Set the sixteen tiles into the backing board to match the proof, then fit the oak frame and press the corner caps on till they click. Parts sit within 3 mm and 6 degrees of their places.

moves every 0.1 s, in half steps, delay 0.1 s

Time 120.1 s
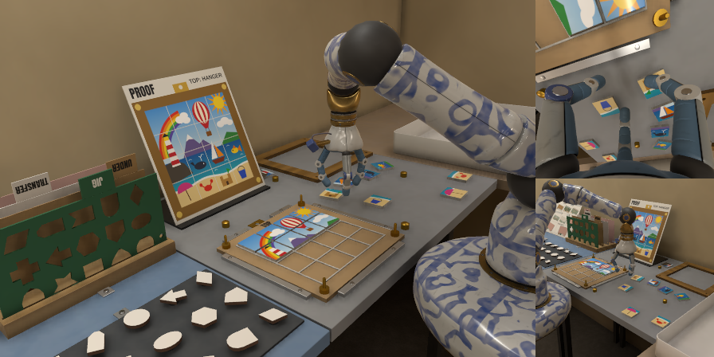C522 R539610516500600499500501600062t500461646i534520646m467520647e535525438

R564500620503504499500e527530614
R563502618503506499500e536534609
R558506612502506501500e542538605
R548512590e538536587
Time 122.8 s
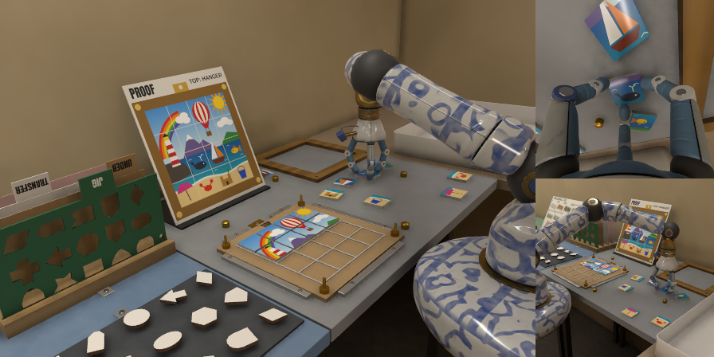C522 R561619556500600500506500600049t500468647i529516647m472516647e547540478

Rt500506500i495497500m501500500
Rt500503499i497498499m503498499
Rt500506498i493495497m508495497
Rt500508497i490494496m510494496
Rt500508497
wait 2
R499484497
R494468487500504500500
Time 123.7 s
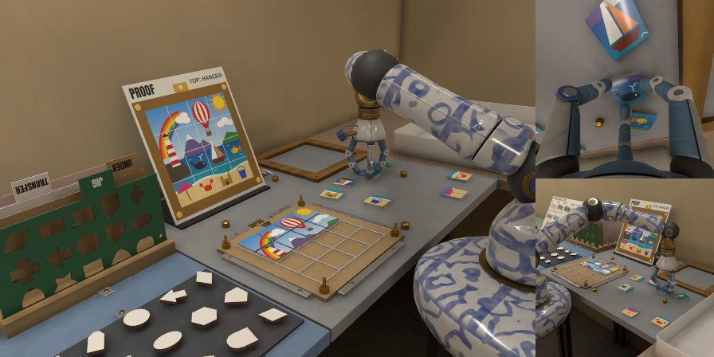C522 R561619556500600500506500600045t500471647i527516647m473516647e547540478

R478466452500516500500e476474454
R460472417500528500500e455470419
R449482396500538500500e450470400
R446490388498544499500e455474393
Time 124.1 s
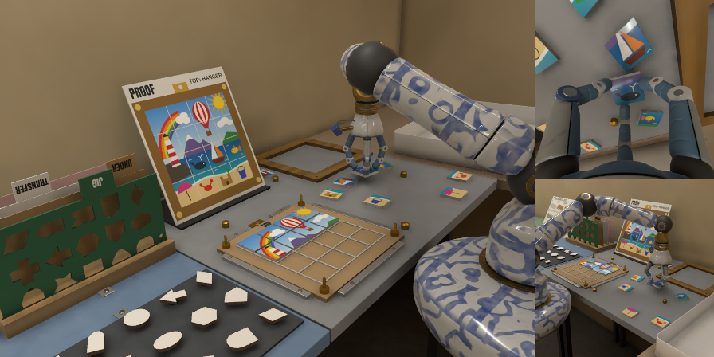C522 R556613547499600500517500599045t500471647i527516647m473516647e542535468

R444496387498548499500e460484391
R445498385498552499500e465490389
R445500385498556499500e471498385
R445500385498556499500e478504383
